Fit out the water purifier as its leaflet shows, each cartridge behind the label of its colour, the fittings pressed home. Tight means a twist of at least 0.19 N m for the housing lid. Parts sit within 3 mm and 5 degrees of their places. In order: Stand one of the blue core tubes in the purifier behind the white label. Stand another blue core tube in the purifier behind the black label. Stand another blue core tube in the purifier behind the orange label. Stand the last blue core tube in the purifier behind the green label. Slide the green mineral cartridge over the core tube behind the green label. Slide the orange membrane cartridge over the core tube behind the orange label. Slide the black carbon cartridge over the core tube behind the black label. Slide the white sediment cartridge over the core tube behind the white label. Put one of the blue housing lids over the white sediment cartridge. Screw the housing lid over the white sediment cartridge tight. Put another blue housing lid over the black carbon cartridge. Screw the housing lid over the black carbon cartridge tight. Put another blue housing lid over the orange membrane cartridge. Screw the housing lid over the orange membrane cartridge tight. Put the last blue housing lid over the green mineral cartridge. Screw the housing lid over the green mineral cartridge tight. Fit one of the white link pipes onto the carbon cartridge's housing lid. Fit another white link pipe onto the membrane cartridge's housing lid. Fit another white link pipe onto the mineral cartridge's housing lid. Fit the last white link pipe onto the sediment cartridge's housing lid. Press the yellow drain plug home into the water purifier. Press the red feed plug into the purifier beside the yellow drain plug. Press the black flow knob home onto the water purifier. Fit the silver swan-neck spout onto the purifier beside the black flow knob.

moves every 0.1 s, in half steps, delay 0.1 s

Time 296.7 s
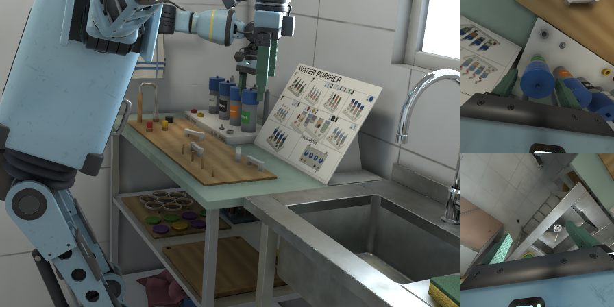C517 R520553547500600500519500598110e473502486 L523603750499600499421499562076e447543755

L500500500500392500500
L500502500500392500500e503496501
L500502500500392500500
L500500500500392500500
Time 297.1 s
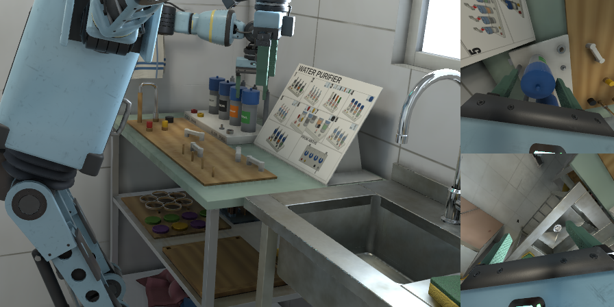C517 R520553547500600500519500598110e473502486 L523604750499600499401499485076e446543755

L500500500500392500500
L500500500501392502500
L500500500501392502500
L500500500502392499500
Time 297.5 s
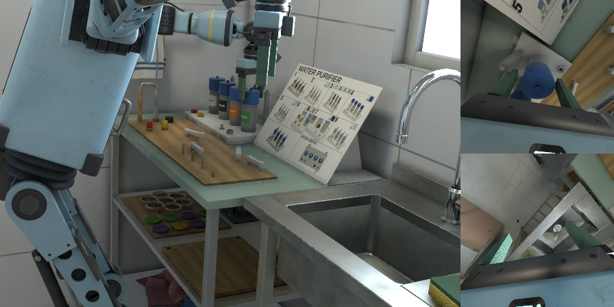C517 R520553547500600500519500598110e473502486 L523604750499600499443499418076e446544755

L500500500502392499500
L500500500500392500500
L500500500500392500500
L500500500500390500500e500498500
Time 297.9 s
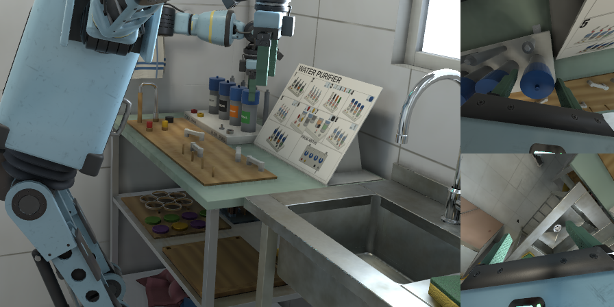C517 R520553547500600500519500598110e473502486 L523603750499600500521500402076e446545755

L500500500500392500500
L500500500500392500500
L500502500500392500500
L500500500502392499500
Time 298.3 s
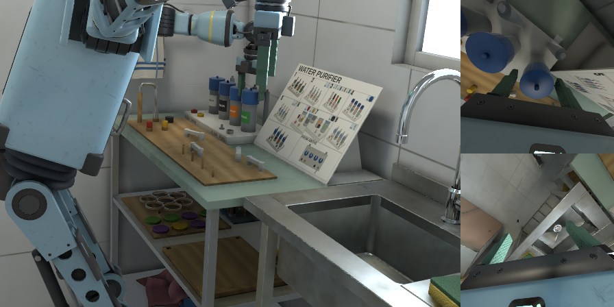C517 R520553547500600500519500598110e473502486 L523604750499600500586501448076e446545755

L500500500501416502471
L500500500500460500500
L498502501500490500500
hold
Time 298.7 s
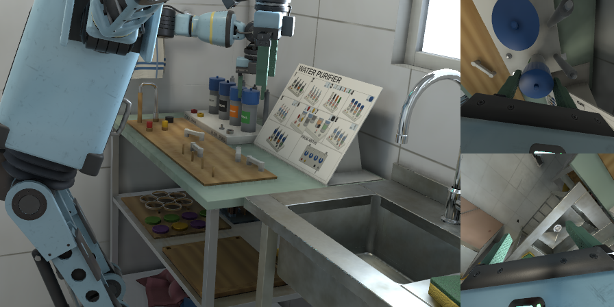C517 R520553547500600500519500598110e473502486 L523603750499600501600501494058e446546755

hold
hold
L503500501500524500500
L503502501500568500500
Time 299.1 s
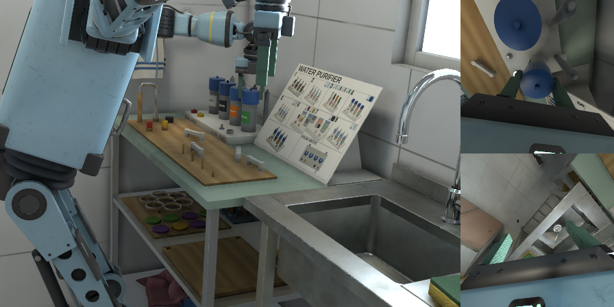C517 R520553547500600500519500598110e473502486 L523604750499600501599501488058e446546755

L503502501500598500500
L503502501500608500500
L503502501500610500500e499490503
L503502501500610500500
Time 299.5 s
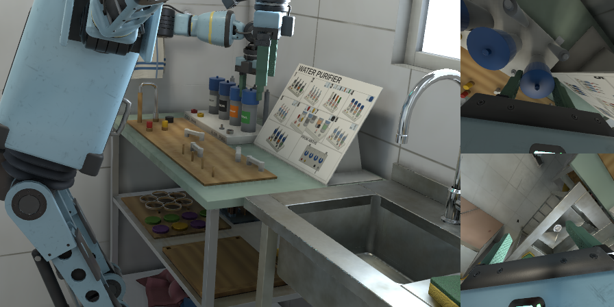C517 R520553547500600500519500598110e473502486 L523604750499600501563501422058e446545755

L503502501498610501500
L502502499498610501500
L502502499498610501500
L502502499498610501500
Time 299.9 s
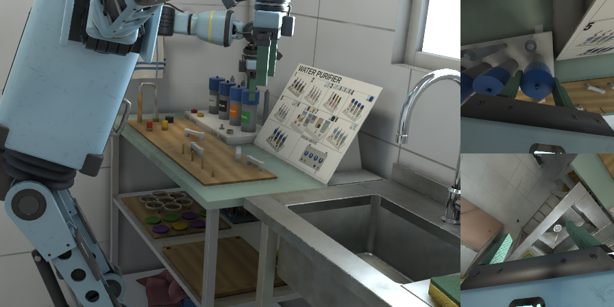C517 R520553547500600500519500598110e473502486 L523604750500600500487500401058e446544755

L502502499498610501500
L502502499498610501500
L502502499498610501500
L502502499498610501500e504492499
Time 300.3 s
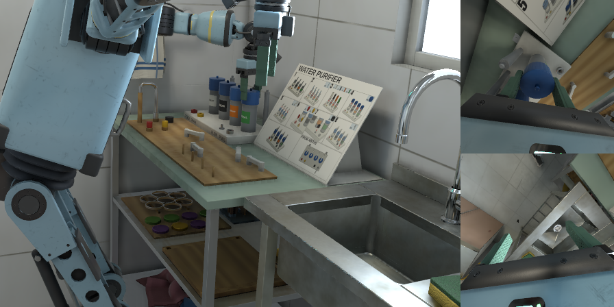C517 R520553547500600500519500598110e473502486 L523604750500600500419500442058e446544755

L502502499498610501500
L502502499499610503500
L502502499501608502500
L502502499501608502500
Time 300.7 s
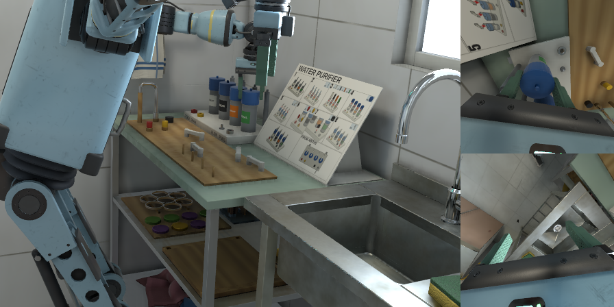C517 R520553547500600500519500598110e473502486 L523604750499600499402500520058e446543755

L502502499501610502500
L502502499501610502500
L503502501501608502500
L503502501501608502500
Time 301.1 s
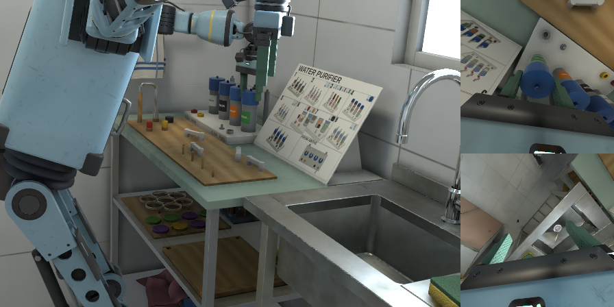C517 R520553547500600500519500598110e473502486 L523604750499600500448500585058e446543755

L503502501500584500500
L502502499500540500500
hold
L502502499500502500500
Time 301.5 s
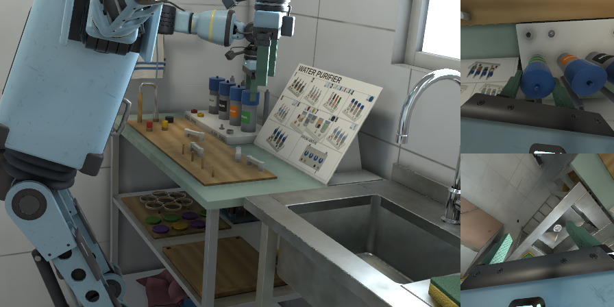C517 R520553547500600500519500598110e473502486 L523604750499600500483500599058e446543755

hold
hold
L503502501500498500518
hold
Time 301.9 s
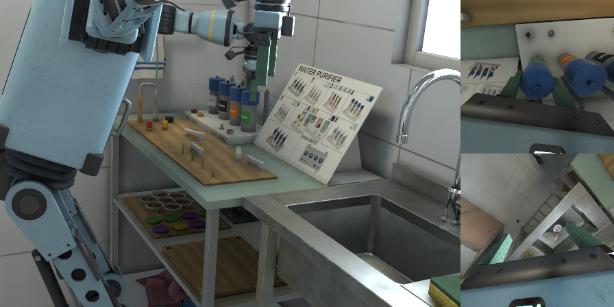C517 R520553547500600500519500598110e473502486 L523604750499600500484500599062e447543755

hold
hold
L497498499500476500500e501492502
L499498498500432500500
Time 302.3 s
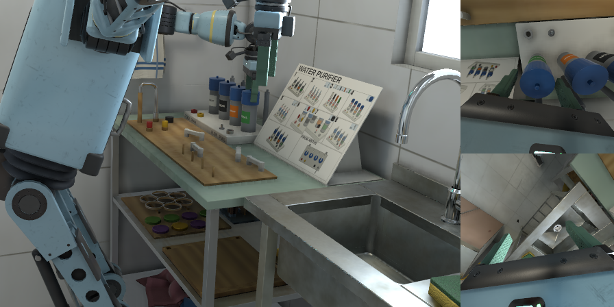C517 R520553547500600500519500598110e473502486 L523604750498600500477500597076e447542755

L500500500500402500500
L500502500501394502500
L501500502501392502500
L500500500502392499500
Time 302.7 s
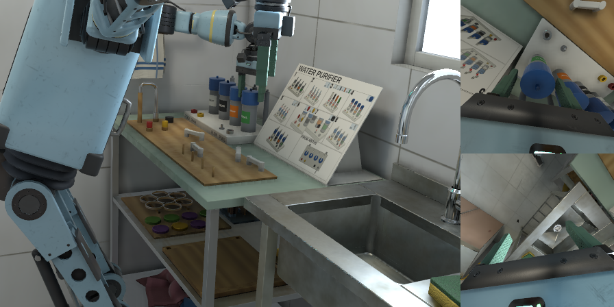C517 R520553547500600500519500598110e473502486 L523604750498600499416499553076e447543755

L500500500502392499500
L500500500500392500500
L500500500500392500500
L500500500500392500500e498496501
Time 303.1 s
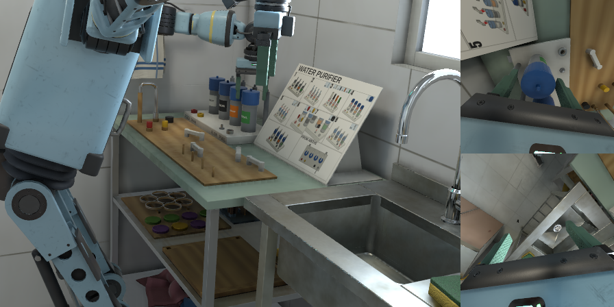C517 R520553547500600500519500598110e473502486 L523604750499600499403499475076e447544755

L500500500500392500500
L500500500502392499500
L500502500500392500500
L500498500500392500500
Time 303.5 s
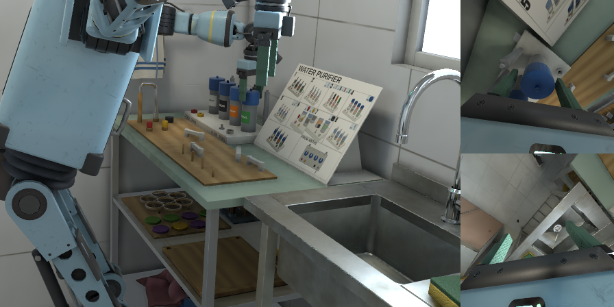C517 R520553547500600500519500598110e473502486 L523604750499600500452499412076e446544755

L500500500500392500500
L500502500502392499500
L500500500502392499500
L500498500500392500500
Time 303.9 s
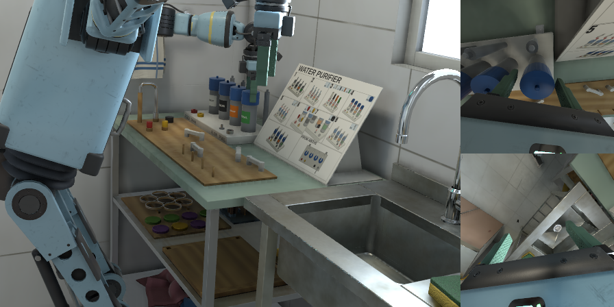C517 R520553547500600500519500598110e473502486 L523604750500600500531500405076e446545755

L500500500500392500500e502498499
L500502500500390500500
L500500500500390500500
L498500501500392500500
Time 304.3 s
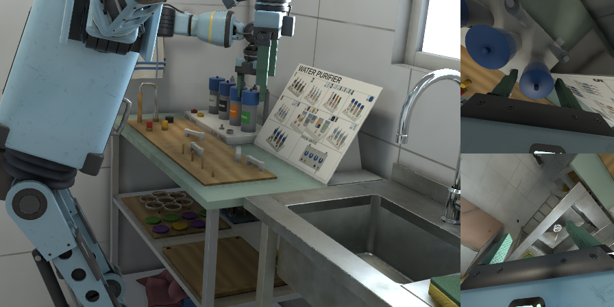C517 R520553547500600500519500598110e473501486 L523604750499600500591501458076e446545755

L501500502500418500471
L500500500500460500500
hold
L502500499500500500500
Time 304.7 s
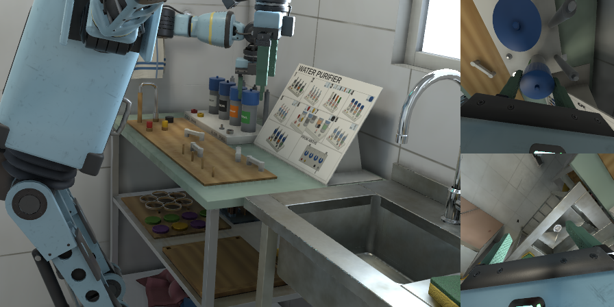C517 R520553547500600500519500598110e473501486 L523604751499600501600501495058e446546754

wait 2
L502500499500524500500
L502500499500568500500
L502500499500600500500
L502500499500608500500
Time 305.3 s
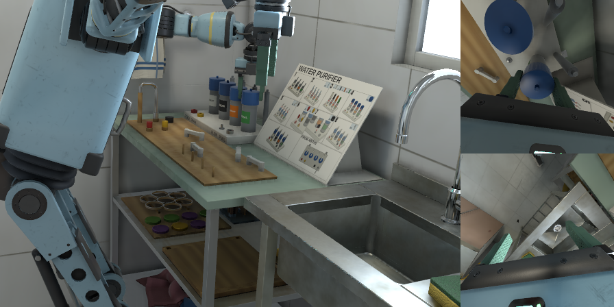C517 R520553547500600500519500598110e473501486 L523604751499600501593501463058e446546755

L502500499500608500500
L502500499500608500500e501490502
L502500499500608500500
L500500500500608500500
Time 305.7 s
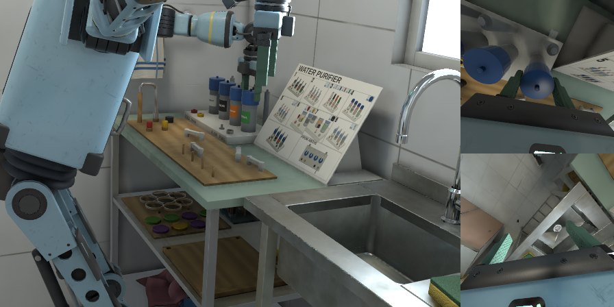C517 R520553547500600500519500598110e473502486 L523604750500600501536501407058e446545755

L500500500498610501500
L500500500498610501500
L500500500498608501500
L500500500498608501500
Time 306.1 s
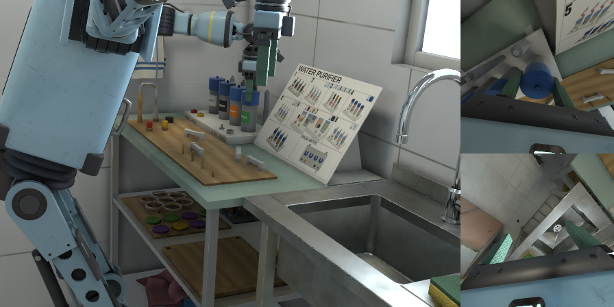C517 R520553547500600500519500598110e473502486 L523604750500600500457500410058e446544755

L500500500500608500500
L501500502498608501500
L501500502498608501500
L501500502501608502500e504490501
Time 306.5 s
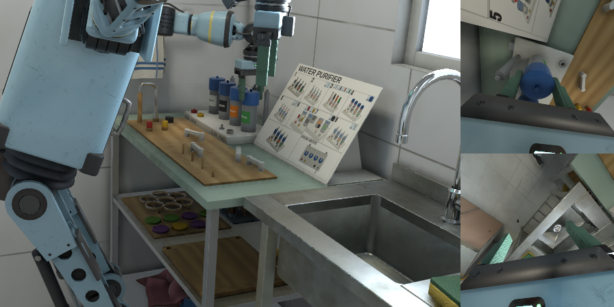C517 R520553547500600500519500598110e473502486 L523605750500600499405500470058e446544755

L501500502501608502500
L501500502501610502500
L501500502500610500500
L503500501500608500500
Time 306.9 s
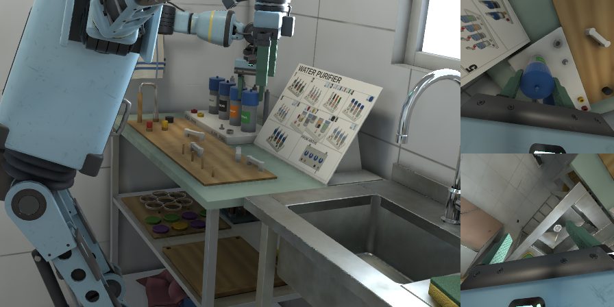C517 R520553547500600500519500598110e473502486 L523605750499600499413500549058e446543755

L503500501501608502500
L503500501500608500500
L503500501500584500500
L503500501500542500500
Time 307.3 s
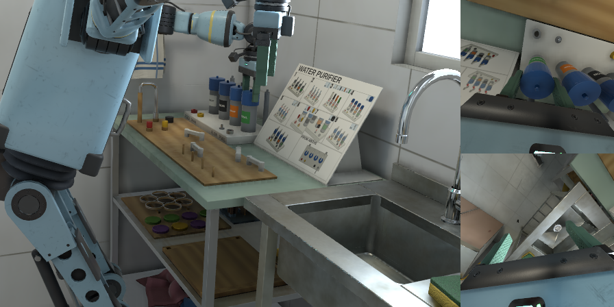C517 R520553547500600500519500598110e473502486 L523605750499600500473500596058e446543755

hold
hold
L504500501500500500518
hold
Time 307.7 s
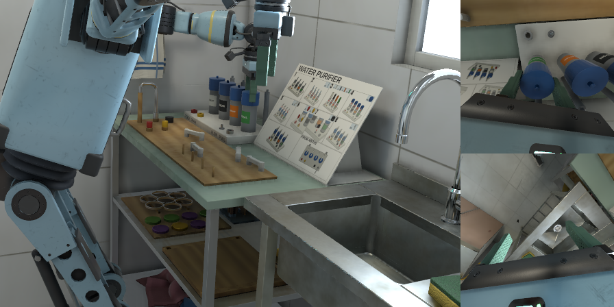C517 R520553547500600500519500598110e473502486 L523605750498600500484500599058e446543755

hold
hold
L498500501500492500500
L498500501500454500500
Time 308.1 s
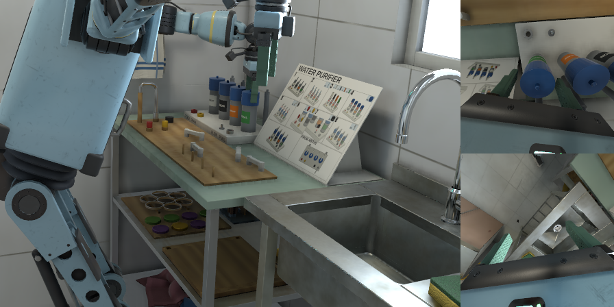C517 R520553547500600500519500598110e473502486 L523605750499600500483500599076e447543755

L500500500501414502500
L499500498501396502500e502496499
L499500498500392500500
L500500500502390499500
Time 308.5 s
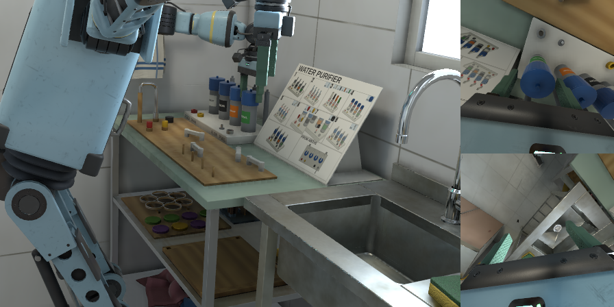C517 R520553547500600500519500598110e473502486 L523605750498600499428499570076e447543755

L500502500500392500500
L500500500500392500500
L501500502500392500500
L500500500502392499500
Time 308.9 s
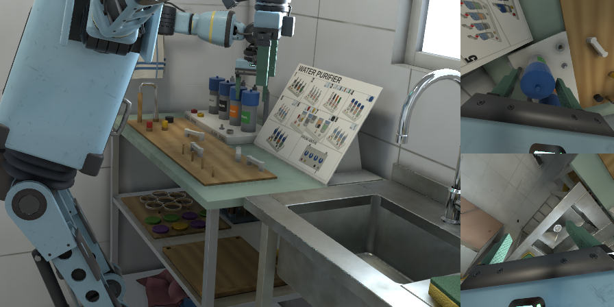C517 R520553547500600500519500598110e473502486 L523605750499600499400499495076e446544755

L500500500500392500500
L500498500500392500500e498496501
L500500500500392500500
L500500500502392499500
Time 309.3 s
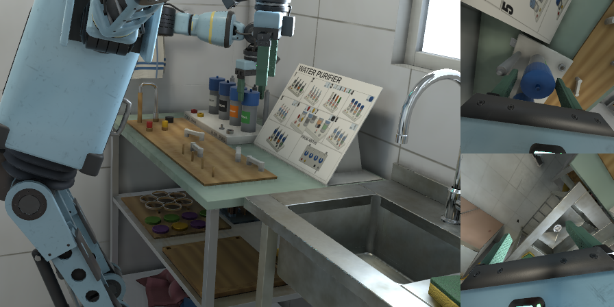C517 R520553547500600500519500598110e473502486 L523605750499600499435499424076e446544755

L500502500500392500500
L500500500500392500500
L500500500500392500500
L500500500500392500500
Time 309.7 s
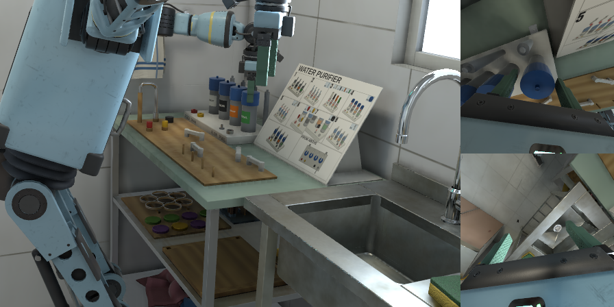C517 R520553547500600500519500598110e473502486 L523605750500600500511500401076e446545755

L500500500500392500500
L500500500501392502500
L500500500501392502500e504496499
L500500500502390499500
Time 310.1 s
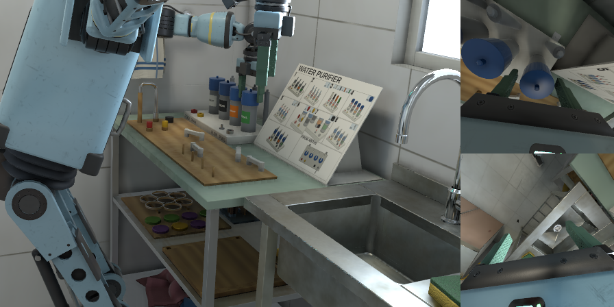C517 R520553547500600500519500598110e473502486 L523605750499600500580501440076e446546755

L501500502502398499471
L500500500500438500500
L500500500500478500500
hold
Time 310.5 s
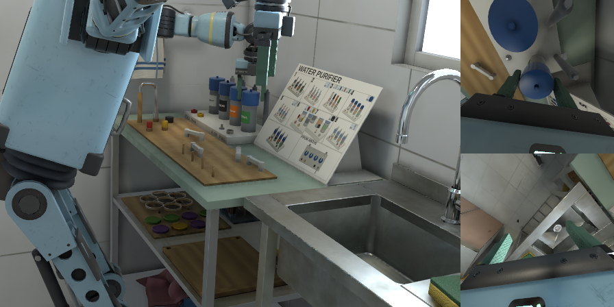C517 R520553547500600500519500598110e473502486 L523605751499600501600501494058e446546754

L502500499500508500500
L502500499500546500500
L502500499500586500500
L502500499498606501500
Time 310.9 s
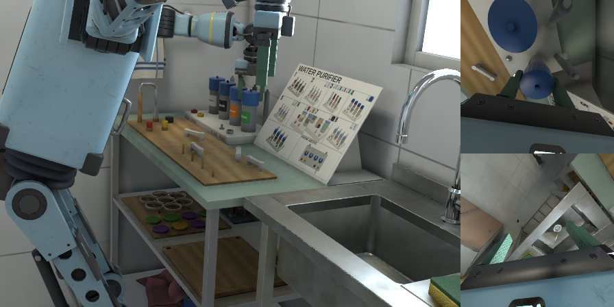C517 R520553547500600500519500598110e473502486 L523605751499600501596501472058e446546755

L502500499498610501500
L502500499498608501500
L502500499498608501500
L500500500498608501500
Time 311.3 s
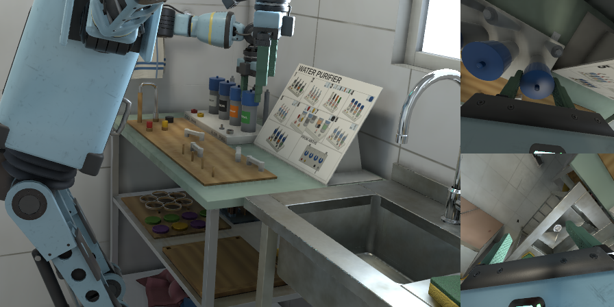C517 R520553547500600500519500598110e473502486 L523605750500600501545501411058e446545755

L500500500498608501500
L500500500498608501500e503490501
L500500500498608501500
L500500500498608501500
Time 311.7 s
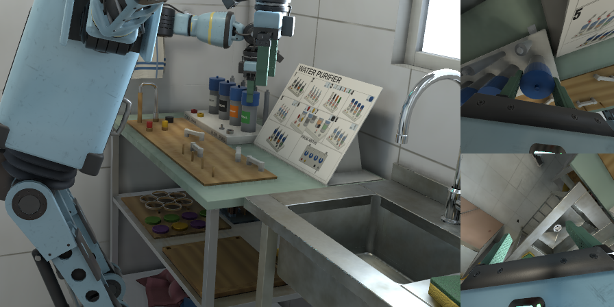C517 R520553547500600500519500598110e473502486 L523605750500600500466500406058e446544755

L500500500499610503500
L501500502499610503500
L501500502499608503500
L501500502501608502500
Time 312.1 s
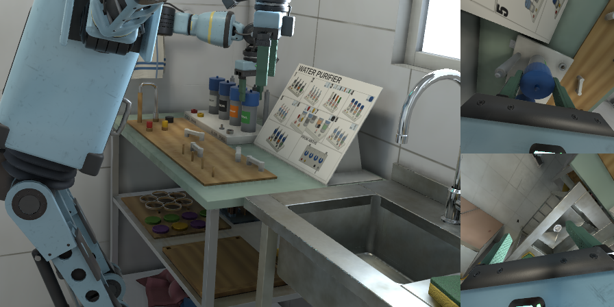C517 R520553547500600500519500598110e473502486 L523605750500600499408500461058e446544755

L501500502501608502500
L501500502501608502500
L501500502501608502500
L503500501501608502500e506490500
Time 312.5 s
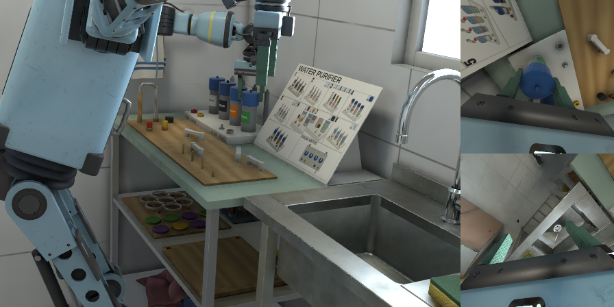C517 R520553547500600500519500598110e473502486 L523605750499600499408500539058e446544755

L503500501501610502500
L503500501501610502500
L503500501500602500500
L503500501500564500500
